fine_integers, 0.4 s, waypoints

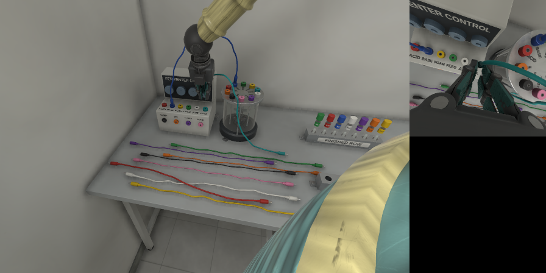R 821 -57 215, 33 -16 -93, -47 -89 -1, 12. Base. Camera 134 133 602, 73 -20 -66, -27 -96 -1
82096,-5695,21487,29213,-7240,5618,1241,0,0,0

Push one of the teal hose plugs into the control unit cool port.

82481,-5804,20487,29216,-7290,5633,45,-2,0,-8
